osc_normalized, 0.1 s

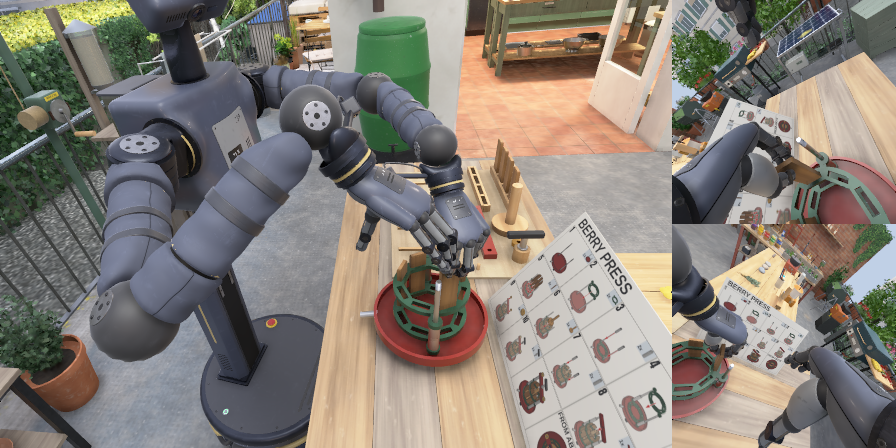R 538 -290 387, 0 0 -100, 100 0 0, 96, tips 15 -12 123, 21 106 124, 4 106 125, -13 107 122, -28 104 102. L 607 -163 244, 1 -2 -100, -55 84 -2, 5, tips 15 -35 124, 24 -55 126, 6 -55 125, -10 -42 56, -22 -41 51. Base. Camera 598 -703 745, -28 75 -59, 95 28 -10

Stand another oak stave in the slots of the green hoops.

[0.000, 0.000, 0.000, 0.000, 0.000, 0.000, -1.00, 0.000, 0.000, 0.000, 0.000, 0.000, 0.000, 0.000, 0.000, 0.000, 0.000, 0.000, 0.000, 0.000, 0.000, 0.000, 0.000, -0.002, -0.081, -0.012, -0.005, 0.000, 1.00, 0.000, 0.000, 0.000, 0.000, 0.000, 0.000, 0.000, 0.000, 0.000, 0.000, 0.000, 0.000, 0.000, 0.000, 0.000, 0.000, 0.000, 0.000]
